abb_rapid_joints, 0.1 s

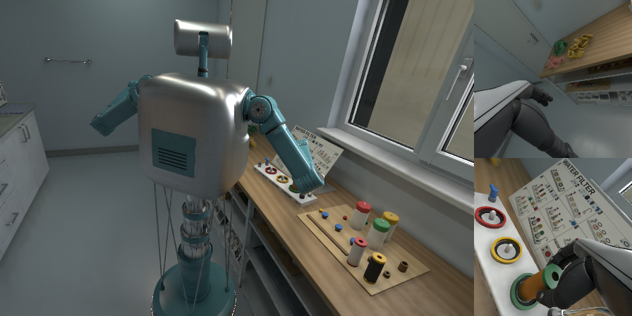R joints -7 44 -3 115 22 -67 36, 402 -388 124, -1 0 -100, 97 -25 -1, 38, tips 15 19 124, 24 72 125, 6 71 125. L joints -22 47 46 125 62 -83 1, 329 482 281, 0 0 -100, -100 0 0, 96, tips 15 12 123, 21 -106 124, 4 -106 125. Torso joints 428. Base. Camera -800 -471 741, 85 31 -43, 38 -92 8
T_ROB_R: MoveAbsJ [-6.8,43.7,-2.5,114.8,22.1,-66.8,36.0], vmax, fine, tool0;
T_ROB_R: g_MoveTo 37.7;
T_ROB_R: Set_thumb [15.5,18.9,124.4];
T_ROB_R: Set_index [24.3,71.8,125.4];
T_ROB_R: Set_middle [6.1,71.4,125.1];
T_ROB_L: MoveAbsJ [-21.9,47.2,45.8,124.5,61.7,-83.2,0.8], vmax, fine, tool0;
T_ROB_L: g_MoveTo 96.0;
T_ROB_L: Set_thumb [15.1,12.0,123.1];
T_ROB_L: Set_index [21.2,-105.6,124.2];
T_ROB_L: Set_middle [4.1,-106.2,125.3];
Set_torso [428.2];
Set_base [0.0,0.0,0.0];

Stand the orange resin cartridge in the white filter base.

T_ROB_R: MoveAbsJ [-6.7,43.9,-2.4,115.1,22.3,-67.1,36.1], vmax, fine, tool0;
T_ROB_R: g_MoveTo 41.7;
T_ROB_R: Set_thumb [15.5,16.9,124.4];
T_ROB_R: Set_index [24.3,74.0,125.4];
T_ROB_R: Set_middle [6.1,74.4,125.1];
Set_base [-0.1,-0.1,0.0];
